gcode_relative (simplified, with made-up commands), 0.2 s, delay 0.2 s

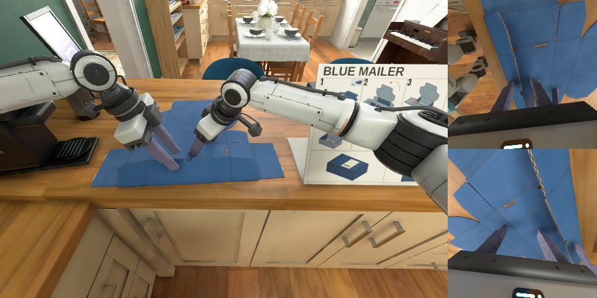R 573 66 19, 27 38 -88, -81 58 0, 84. L 489 135 54, 7 -34 -94, 100 6 6, 45. Base. Head 0 45. Camera 148 0 426, 71 0 -71, 0 -100 0

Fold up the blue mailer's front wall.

T2 G91 G1 X3.3 Y1.1 Z-8.5 A0.0 B0.0 C0.0 S44.4
